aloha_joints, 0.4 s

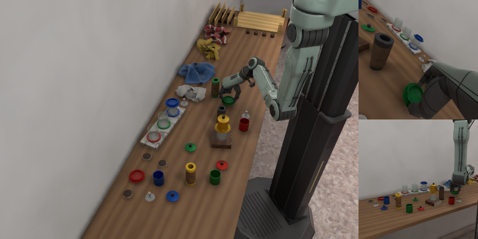R joints 101 -2 98 35 -83 -69, 124 -414 903, 1 -1 -100, 85 -53 1, 33, tips 20 20 149, 19 93 150, 8 52 81, -13 49 72. Torso joints 821. Base. Camera 902 842 2180, -25 -67 -70, -93 38 -3
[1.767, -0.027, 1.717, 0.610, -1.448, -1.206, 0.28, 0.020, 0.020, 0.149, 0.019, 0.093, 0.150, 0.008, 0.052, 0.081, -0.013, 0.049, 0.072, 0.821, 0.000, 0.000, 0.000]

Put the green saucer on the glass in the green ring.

[1.514, -0.040, 1.868, 0.526, -1.430, -0.919, 0.16, 0.021, 0.040, 0.145, 0.022, 0.072, 0.146, 0.008, 0.052, 0.077, -0.013, 0.050, 0.069, 0.821, 0.000, 0.000, 0.000]
